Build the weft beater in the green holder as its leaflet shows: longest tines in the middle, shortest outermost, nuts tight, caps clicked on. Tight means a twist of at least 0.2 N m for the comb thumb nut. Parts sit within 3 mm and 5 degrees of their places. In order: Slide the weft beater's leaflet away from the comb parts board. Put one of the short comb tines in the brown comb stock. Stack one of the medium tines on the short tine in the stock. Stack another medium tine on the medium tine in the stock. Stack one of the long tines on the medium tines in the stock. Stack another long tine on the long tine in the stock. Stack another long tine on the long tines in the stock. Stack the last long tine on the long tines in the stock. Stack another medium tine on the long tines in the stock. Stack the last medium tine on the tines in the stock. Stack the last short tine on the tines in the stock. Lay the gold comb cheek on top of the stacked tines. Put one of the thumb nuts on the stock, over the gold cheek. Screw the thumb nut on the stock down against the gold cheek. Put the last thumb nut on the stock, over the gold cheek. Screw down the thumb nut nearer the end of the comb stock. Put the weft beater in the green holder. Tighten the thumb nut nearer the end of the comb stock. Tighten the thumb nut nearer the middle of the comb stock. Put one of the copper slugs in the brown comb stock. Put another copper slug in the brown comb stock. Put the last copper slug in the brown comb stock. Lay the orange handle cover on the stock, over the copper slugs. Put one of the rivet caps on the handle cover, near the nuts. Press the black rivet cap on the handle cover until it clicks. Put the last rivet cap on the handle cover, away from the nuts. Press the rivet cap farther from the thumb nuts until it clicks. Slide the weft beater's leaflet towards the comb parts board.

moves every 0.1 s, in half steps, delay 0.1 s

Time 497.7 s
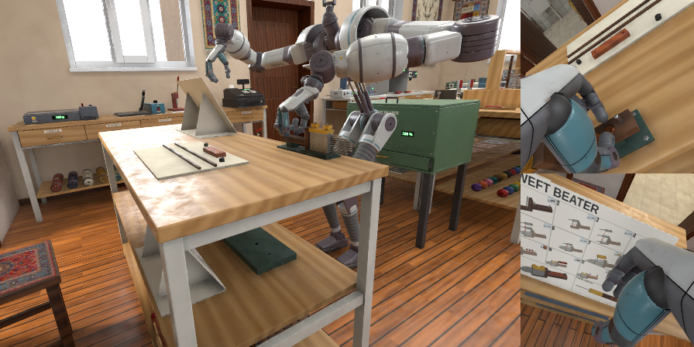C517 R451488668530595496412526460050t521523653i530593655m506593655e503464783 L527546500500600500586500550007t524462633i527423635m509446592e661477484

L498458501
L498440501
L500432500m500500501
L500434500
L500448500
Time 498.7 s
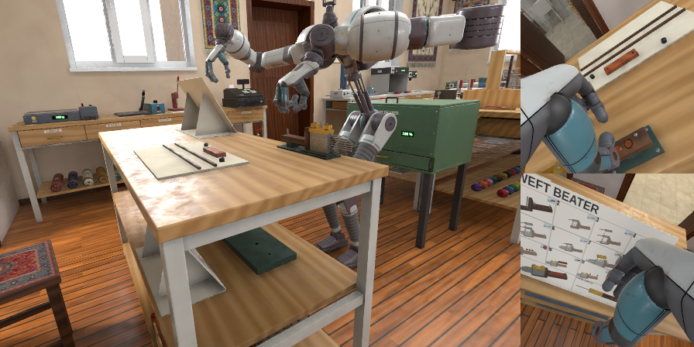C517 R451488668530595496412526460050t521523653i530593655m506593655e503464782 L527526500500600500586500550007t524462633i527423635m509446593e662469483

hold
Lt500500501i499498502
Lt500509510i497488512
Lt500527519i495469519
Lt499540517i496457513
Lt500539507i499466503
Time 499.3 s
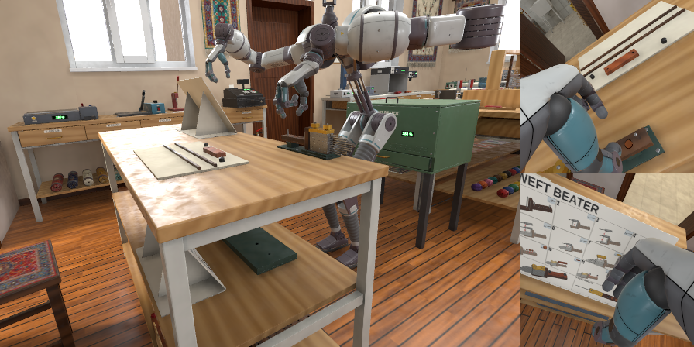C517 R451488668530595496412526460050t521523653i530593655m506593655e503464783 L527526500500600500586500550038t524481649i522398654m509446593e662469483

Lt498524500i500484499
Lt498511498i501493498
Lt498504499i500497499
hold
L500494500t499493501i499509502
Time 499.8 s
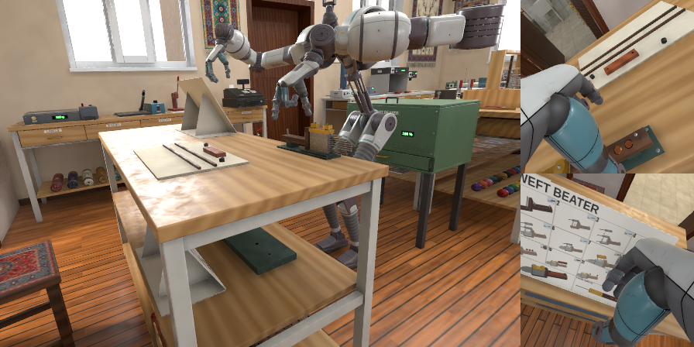C517 R451488668530595496412526460050t521523653i530593655m506593655e503464783 L527526500500600500586500550085t522514652i522371653m509446593e662469483

L497480500t500489501i500513502
L487468497t500489501i500514502
L465470492t500491500i500511500
L442482486t500490500i500510500e433588498
L417496481t500490500i500510500e405606501
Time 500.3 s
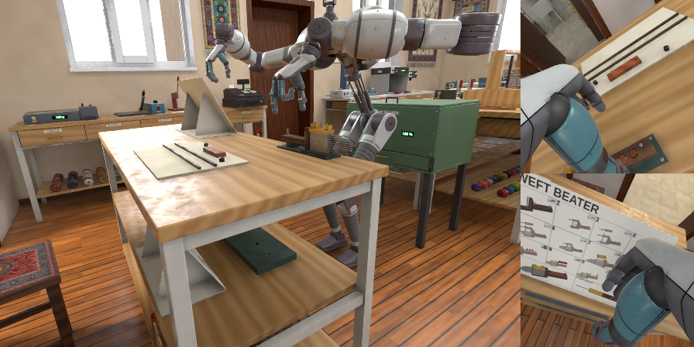C517 R452488668530595496412526460050t521523653i530593655m506593655e503464782 L522520499500600501586500550061t522499653i521389655m509446593e659473483

L401504478t500489500i500510500e389602507
L396510477t500489500i500511500e382590512
L396514477t500489500i500511500e388570515
L398524478497500500500t500490500i501511500e395558517
L398528478t500490500i501505500e402546519
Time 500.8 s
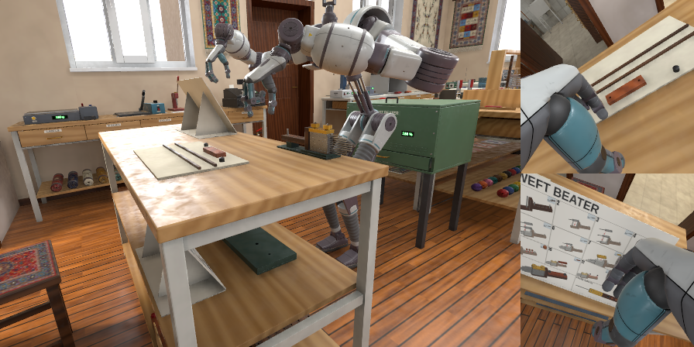C517 R451488668530595496412526460050t521523653i530593655m506593655e503464782 L500521494501600502586499550038t522484653i521405655m509446593e632497485

L401536478t500491500i501505500
L403540477t500497499i501507499m500500499
L407546478t500502500i500501500m500499500
L412546479t500499500i499500500
L425540482t500495499i500504499
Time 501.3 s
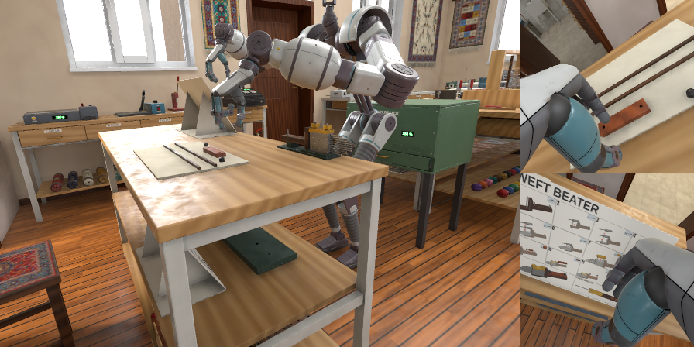C517 R451488668530595496412526460050t521523653i530593655m506593655e503464782 L472531488502600501586498550025t521475653i523413655m509446593e607507491

L440534484t501483497i502517496m500500497
L459526488t500499500i500499500m499500500
L475518492
L489508496m500500502
hold
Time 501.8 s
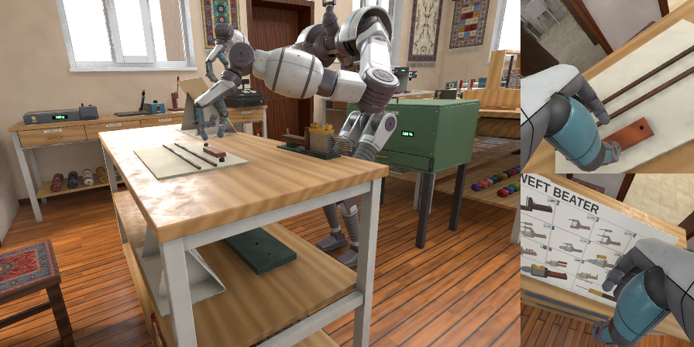C517 R451488668530595496412526460050t521523653i530593655m506593655e503464782 L460538486501600501586499550019t522470653i523415654m508445593e594511496

hold
hold
L503514495
L505526493500502500500
L508534494
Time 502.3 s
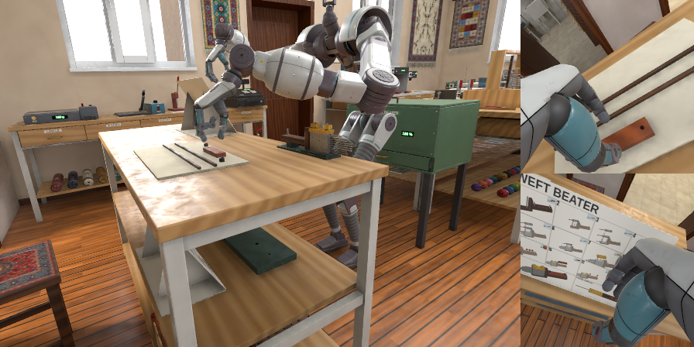C517 R451488668530595496412526460050t521523653i530593655m506593655e503464783 L460540485501600500586499550021t521471653i523413654m509445593e595511496

L506530495498502501500e516504497
L503524497
L500518500
L498518501
L500518500
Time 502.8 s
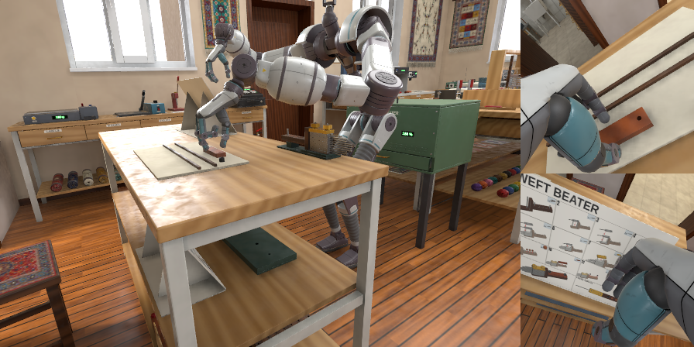C517 R451488668530595496412526460050t521523653i530593655m506593655e503464783 L461546484500600500587500549021t521471653i523413654m509445593e597513496

L500518500
L502516499
hold
hold
Li499499501
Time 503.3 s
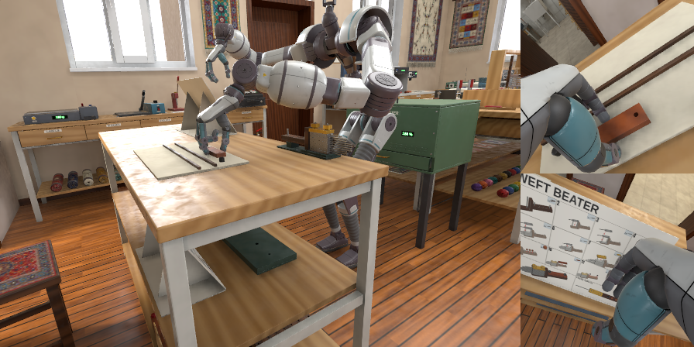C517 R451488668530595496412526460050t521523653i530593655m506593655e503464783 L461549484500600499587500549021t521471653i523413654m509445593e598514496

hold
Lt500499500
Lt500496500i500503500
Li501506500
Lt500496501
Lt500497501i501506500
Lt500496500i500503499
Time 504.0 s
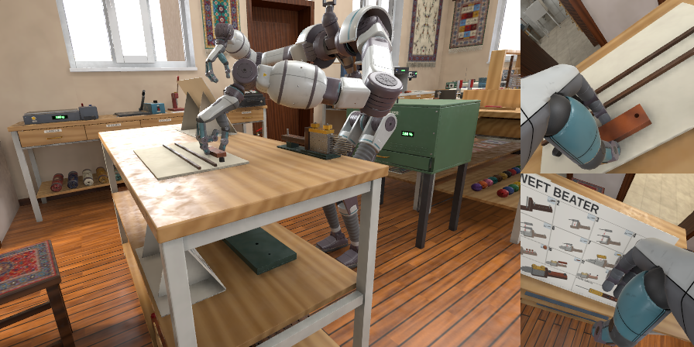C517 R451488668530595496412526460050t521523653i530593655m506593655e503464782 L461549484500600499587501549016t522467653i523416655m509445593e598514496

Lt500497499i501506499m500500499
L500506500t500493498i501511498m500500496
Lt501488497i502515496
Lt501487497i502516496m500500496
Lt501485497i502516496m500500496
Lt501485496m500500496
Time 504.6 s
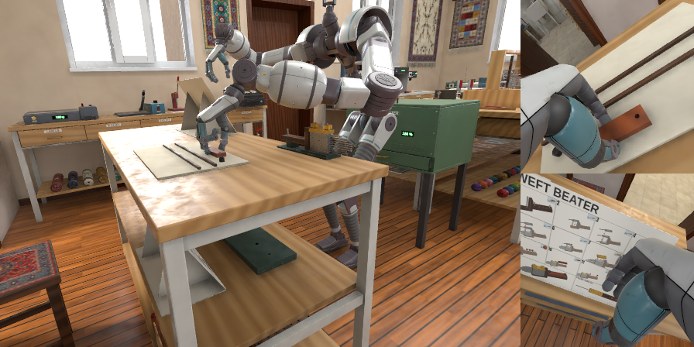C517 R451488668530595496412526460050t521523653i530593655m506593655e503464782 L461549484500600499587501549014t521466653i523419655m509445589e598514496

Lm500500496
Lt501487497i502515496m500500496
Li502514496m500500496
L501502502t501488497m500500496
L501488502
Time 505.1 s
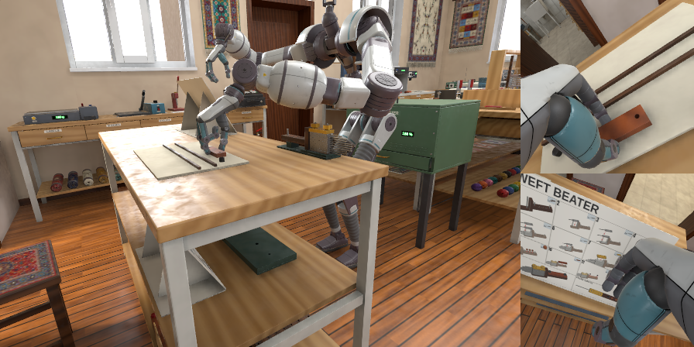C517 R451488668530595496412526460050t521523653i530593655m506593655e503464782 L461549484500600499587501549013t521466653i523419655m509445582e598514496

L503472500t502488497m500499498
L511450501t502486496i502515496
L527442504t502485496
L552440509
L571442511502498499500
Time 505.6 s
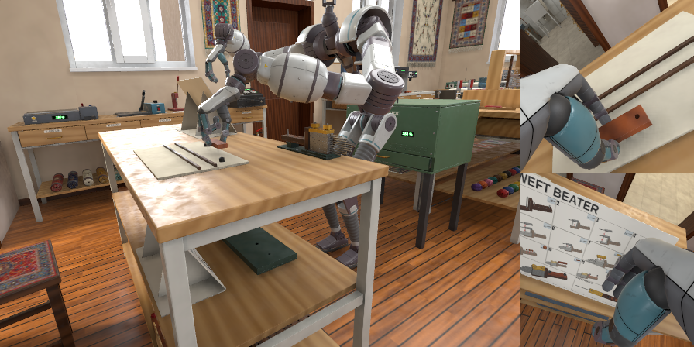C517 R451488668530595496412526460050t521523653i530593655m506593655e503464782 L464541484500600499587500549014t521466653i523419655m509444579e599511495

L585442515e574468470
L592444514e581462469
L599452516e588460471
L603462518500498497500e595458476
L606470519
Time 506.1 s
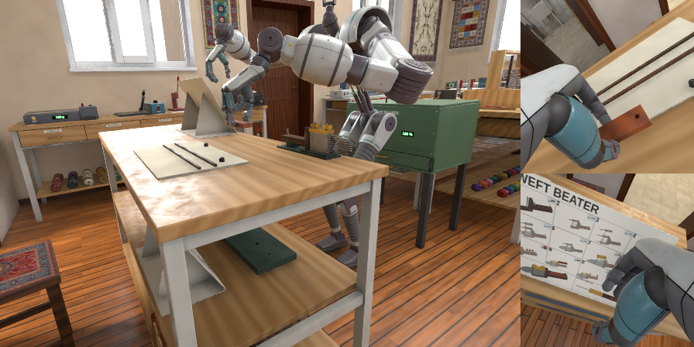C517 R451488668530595495412526460050t521523653i530593655m506593655e503464783 L485527488500600499587501550014t521466653i523419655m509444579e618503487

L608476517
L611488517
L609492519
L605494517502498496500
L596498516
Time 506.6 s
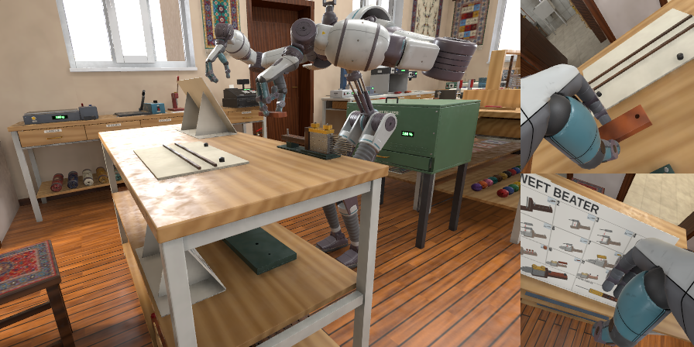C517 R451488668530595495412526460050t521523653i530593655m506593655e503464783 L513522493500600498586501551014t521466653i523419655m509444579e647487483

L576514513
L555534509
L531540506
L511532501
L502520499
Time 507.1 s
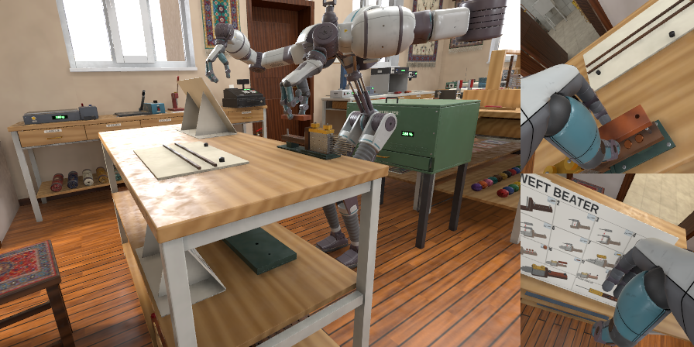C517 R452488668530595495412526460050t521523653i530593655m506593655e503464783 L530526496502600498586499552014t521466653i523419655m509444579e664463483

hold
L500500500
hold
hold
hold
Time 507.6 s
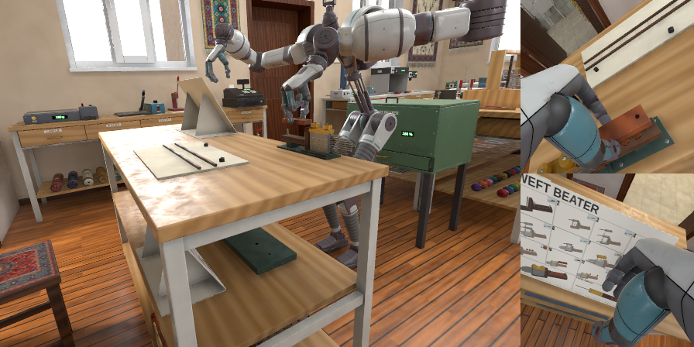C517 R451488668530595496412526460050t521523653i530593655m506593655e503464783 L530529496502600499586499552014t521466653i523419655m509444579e664463484

L500500500500498500500
L500502500498498501500
L499504498497498500500
L499504498497498500500
L500506500497498500500
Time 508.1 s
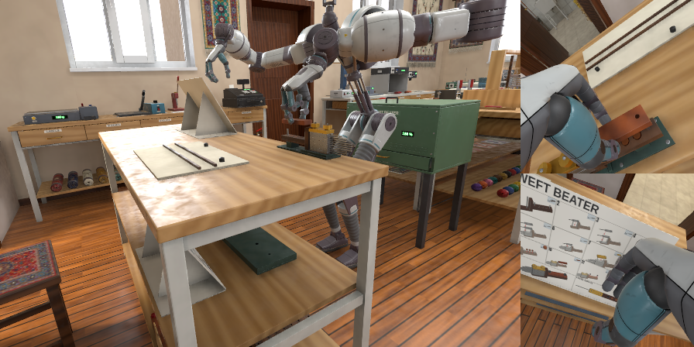C517 R451488668530595496412526460050t521523653i530593655m506593655e503464783 L530529496502600498585500553014t521466653i523419655m509444579e664464484

L500508500
L500510500
L500510500
L500512500
L500512500
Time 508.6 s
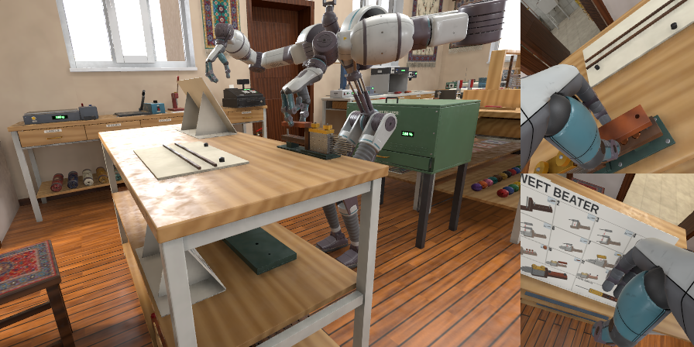C517 R451488668530595496412526460050t521523653i530593655m506593655e503464783 L530531496502600497585500553014t521466653i523419655m509444579e664466484

L500512500
L500512500
L500512500
L500512500
L500512500
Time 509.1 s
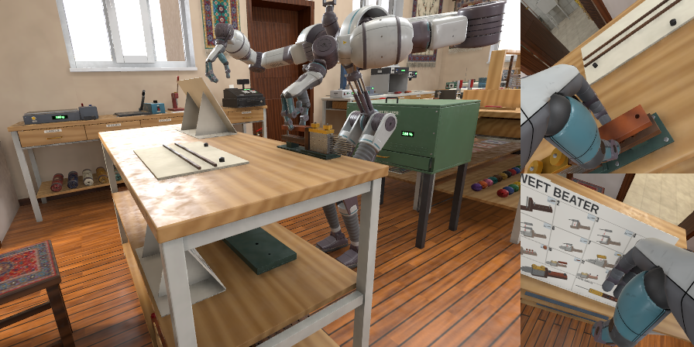C517 R451488668530595496412526460050t521523653i530593655m506593655e503464783 L530535496502600497585500553014t521466653i523419655m509444579e664467484

L500512500
L500510500
L500510500
L500510500
L501512502500498500500
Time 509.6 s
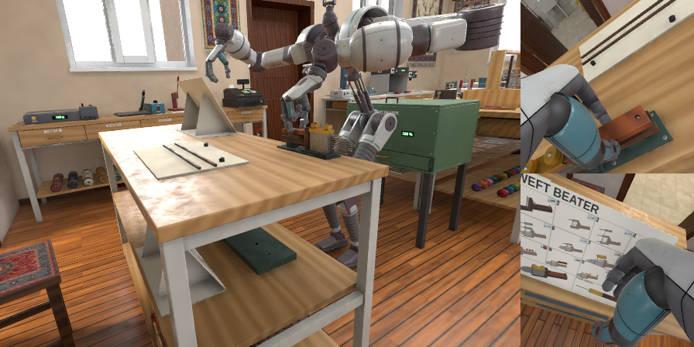C517 R451488668530595496412526460050t521523653i530593655m506593655e503464783 L530537496502600497585500553014t521466653i523419655m509444579e663469484

L501512502
L500512500t503485496
L500510500
hold
hold
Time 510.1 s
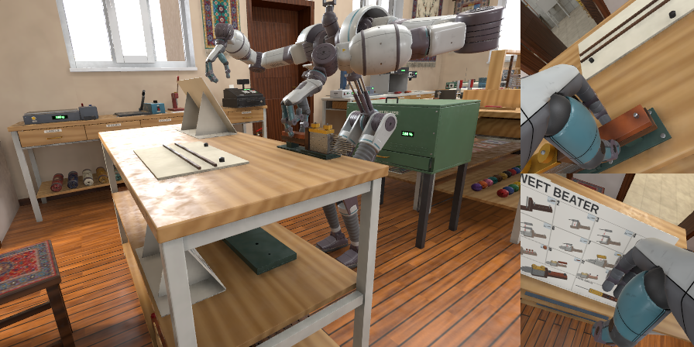C517 R451488668530595496412526460050t521523653i530593655m506593655e503464783 L530540496502600497584500554014t521466653i523419655m509444579e663471484

hold
Lt502492498i501508498
Lt500499500i500501500
Lt500501500i500499500
hold
Lt500501500i500499500
hold
Lt500504500i499496500
Lt500505500i499494499m500501506
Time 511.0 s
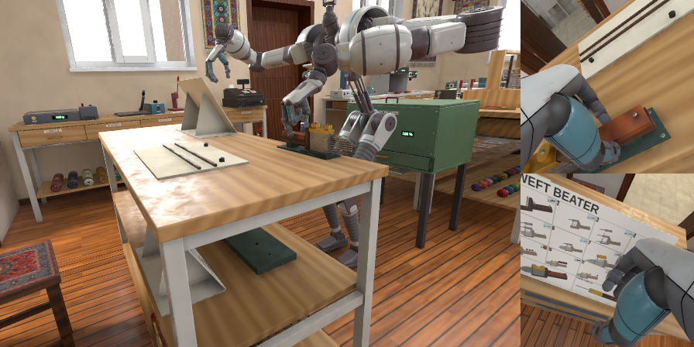C517 R451488668530595496412526460050t521523653i530593655m506593655e503464783 L530540496502600497584500554017t521468653i523417655m509444579e663471484

Lt501504500m500500507
Lt501501500i500498500m500500507
Lm500500507
Lm500501506
hold
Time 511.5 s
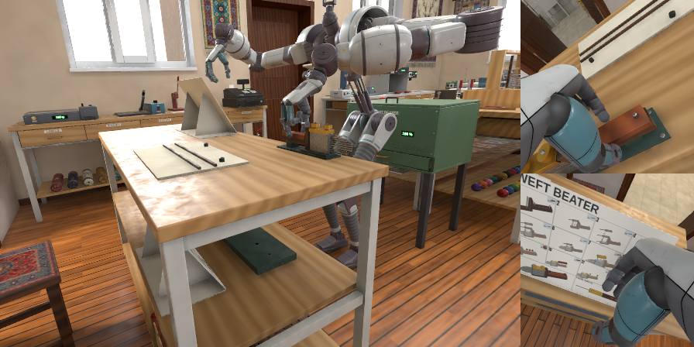C517 R451488668530595496412526460050t521523653i530593655m506593655e503464783 L530540496502600497584500554024t521472653i522411655m509445589e663471484

hold
L500484500m500500501
L500468500
L499446498
L500434500
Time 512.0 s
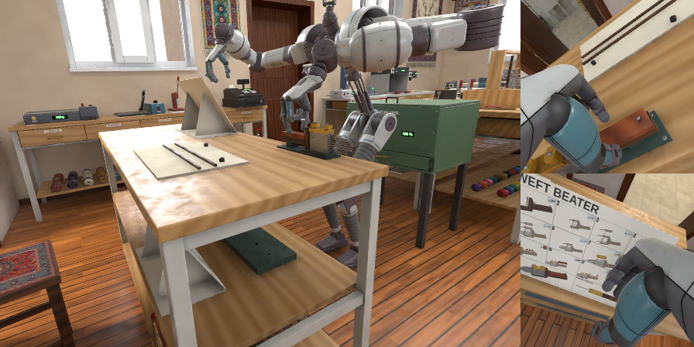C517 R451488668530595496412526460050t521523653i530593655m506593655e503464783 L530537496502600497584500554023t521472653i522411655m509446592e663469484

L499430498
L500440500
L500456500
L500470500
hold
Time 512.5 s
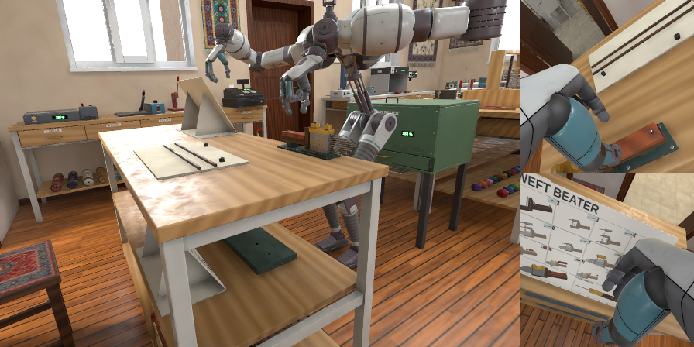C517 R451488668530595496412526460050t521523653i530593655m506593655e503464783 L530521496502600497584500554023t521472653i522411655m509446592e664463483

L499496498
hold
hold
hold
Lt500504501i499494501
Lt500517503i499481502
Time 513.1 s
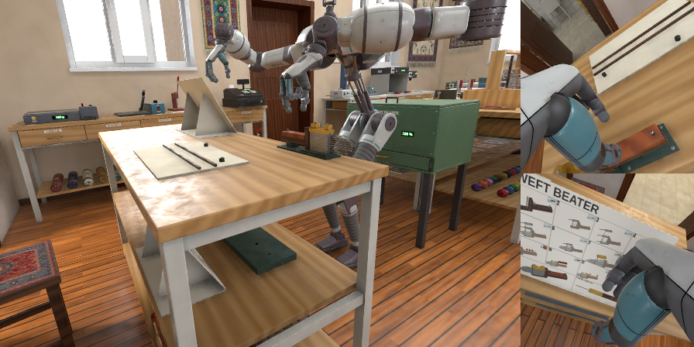C517 R451488668530595496412526460050t521523653i530593655m506593655e503464783 L530520496502600497584500554024t521472653i522411655m509446592e664463483

Lt500527502i499470500
Lt500534497i500472497
Lt500524496i500480496
hold
hold
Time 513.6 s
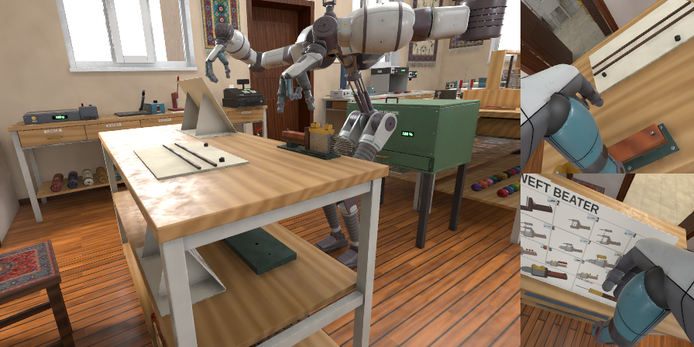C517 R451488668530595496412526460050t521523653i530593655m506593655e503464783 L530520496502600497584500554082t521511653i521373653m509446592e664463483

Li501499500
L497500500500502500500t500495501i500501500
L483500504500504500500t500491501i500505501e480534498
L461502509500506500500t500489501i500507502e461574496
L433504514500510500500t500490500i500506500
L413506515501514502500t500490500i500506499
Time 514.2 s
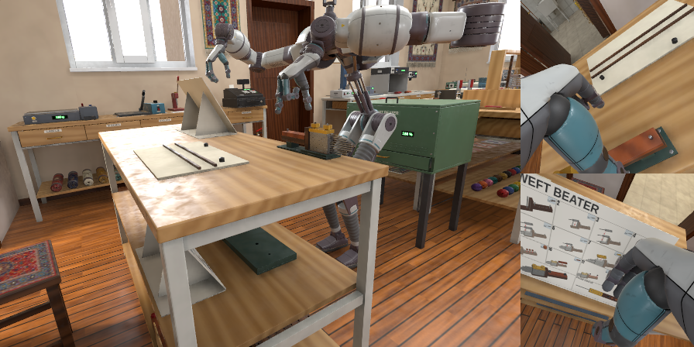C517 R452488668530595496412526460050t521523653i530593655m506593655e503464783 L528520496502600497585500552074t521506653i521378655m509446592e660470483

L399510522503516500500t500490500i500507499
L393512524500518500500t500490499i500508499
L390518527500518500500t501490495i500509500
L390522524500518500500t502489487i500510495
L391528522501516502500t502489483i501510490
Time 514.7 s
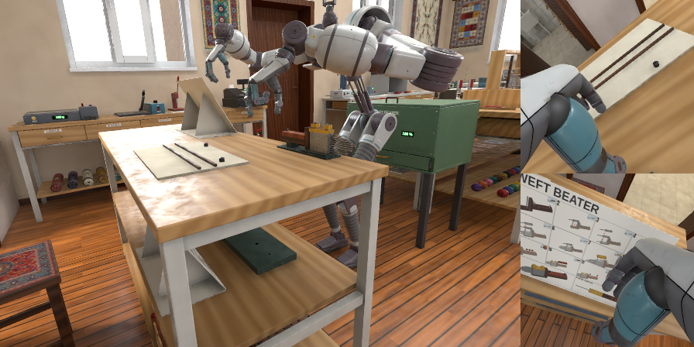C517 R451488668530595496412526460050t521523653i530593655m506593655e503464782 L501523502502600498592499539048t522487652i522392655m509446592e632499485

L393532521500516503500t501493486i502509485
L396536521500516503500t501494493i503508486
L397540523500518503500t500493497i502508491e411528527
L399546522501516502500t500490499i501509497
L402550519501516502500i501510499
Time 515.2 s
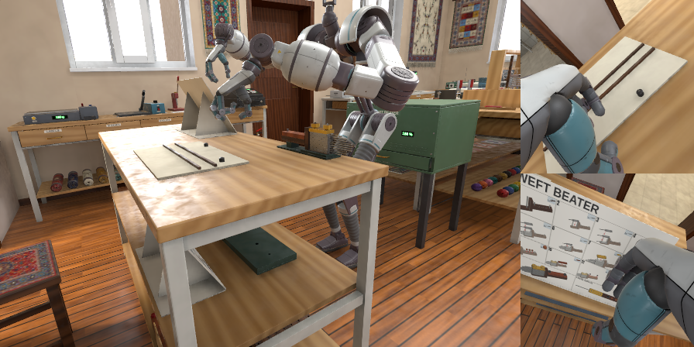C517 R451488668530595496412526460050t521523653i530593655m506593655e503464782 L476530507502600499597499526027t524475634i524408637m509446592e605510493

L410548517500514503500t500496500i500505500
L423544514500512503500t500501500i500505500
L446534511500508503500t500501500i500503500
L465524505500504503500t500499500
L484512500500502503500t500496500i500501500
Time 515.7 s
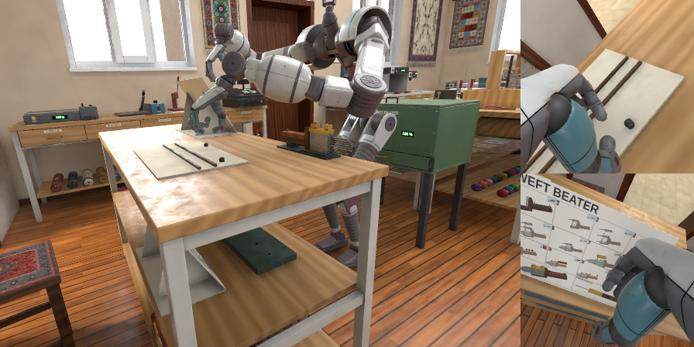C517 R451488668530595496412526460050t521523653i530593655m506593655e503464782 L452542513502600500599498512014t524467633i526420635m509446592e587515501

Lt500498499i500503499
Lt500501500i500501500
Lt500501500
Lt501496499i501503499m500500499
L498508507t500498500i500499500m500500501
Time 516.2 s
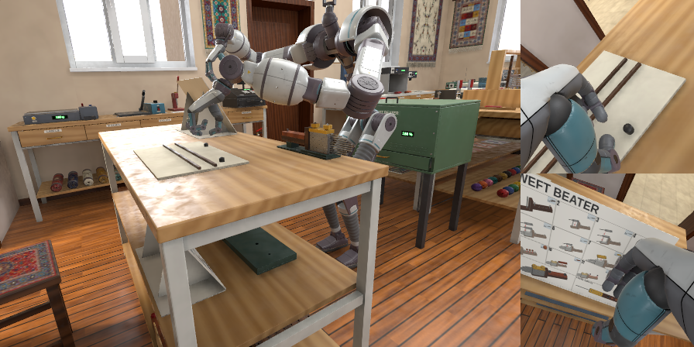C517 R451488668530595496412526460050t521523653i530593655m506593655e503464782 L450544513501600500599499511011t524465633i526422635m509446592e586515502

L496520517
L495528522
L495530522
L496528517
L498524510
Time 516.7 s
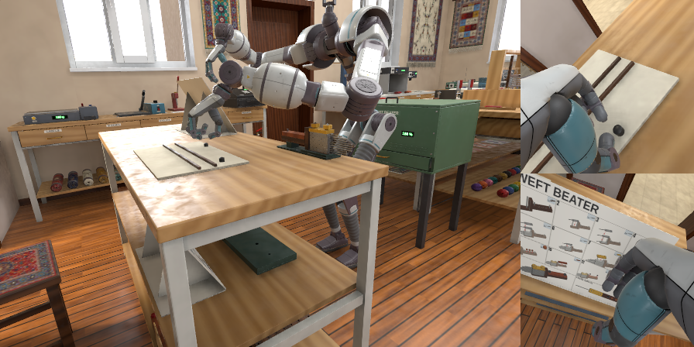C517 R451488668530595496412526460050t521523653i530593655m506593655e503464783 L449549516501600500599499511009t524463633i526421635m509446593e585518503

L500518503
L500516500
L502516499
L500516500
L500510500
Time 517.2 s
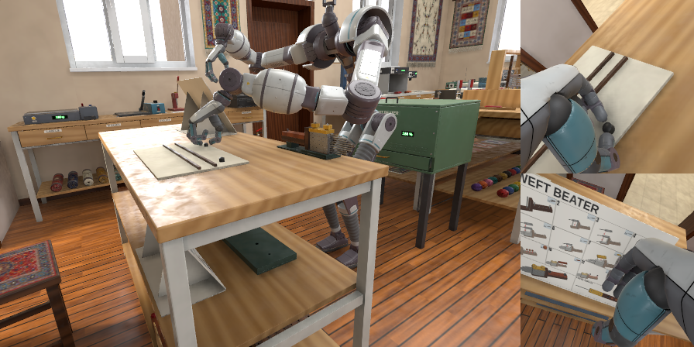C517 R451488668530595496412526460050t521523653i530593655m506593655e503464782 L448554518501600500599499511009t524463633i526421635m509446593e585520505

L500504500
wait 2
Lt500498500i500502501
Lt500496500i500504501
Li500504501
Lt500497500i500505500
